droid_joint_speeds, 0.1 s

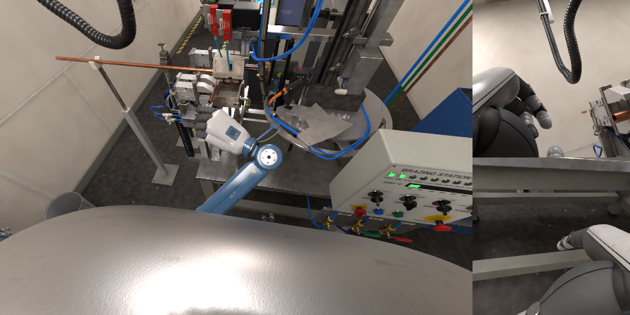R joints -11 23 -54 90 -39 -49 120, 375 -45 493, 15 40 -91, 86 -51 -8, 136, tips 86 -28 159, 33 175 164, 6 212 151, -14 54 83, -30 53 77. L joints 11 1 -42 112 -98 -108 74, 599 199 1077, 48 73 -49, 2 -57 -82, 15, tips 25 -41 155, 24 -92 157, 9 -61 105, -14 -57 94, -30 -56 85. Torso joints 468. Camera 125 10 1570, 56 9 -82, 15 -99 0

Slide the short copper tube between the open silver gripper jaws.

[0.00, 0.00, 0.00, 0.00, 0.00, 0.00, 0.00, 0.00, 0.000, 0.000, 0.000, 0.000, 0.000, 0.000, 0.000, 0.000, 0.000, 0.000, 0.000, 0.000, 0.000, 0.000, 0.000, 0.00, 0.00, 0.00, 0.00, 0.00, 0.00, 0.00, 0.89, 0.000, 0.000, 0.000, 0.000, 0.000, 0.000, 0.000, 0.000, 0.000, 0.000, 0.000, 0.000, 0.000, 0.000, 0.000, 0.000]
